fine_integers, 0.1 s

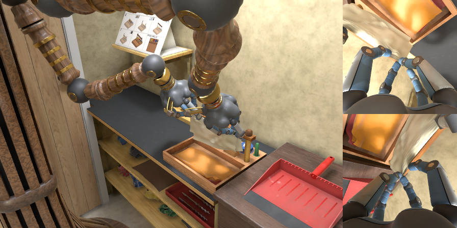R 534 -439 1004, 58 6 -82, 81 -17 56, 0, tips 0 -6 179, 45 0 179, 1 11 178, -32 0 179. L 526 -234 1003, 57 -3 -82, -81 13 -57, 0, tips 0 9 178, 45 0 179, 0 -10 180, -45 0 179. Base. Camera -172 -1010 1531, 54 71 -46, 78 -63 -5
53425,-43948,100378,20468,17613,7033,0,0,-642,17943,4497,-11,17872,149,1138,17803,-3241,0,17890,52624,-23363,100278,-17399,19974,-5784,0,0,920,17776,4497,4,17901,-48,-1034,17974,-4528,-24,17896,0,0,0

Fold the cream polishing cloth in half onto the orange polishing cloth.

53521,-43955,100271,20468,17611,7035,17,0,969,16924,4508,-11,17866,-6,-803,16523,-3208,0,17876,52819,-23365,100191,-17397,19972,-5784,51,0,-389,16969,4458,-5,17936,-46,1345,16411,-4549,-24,17879,0,5,4
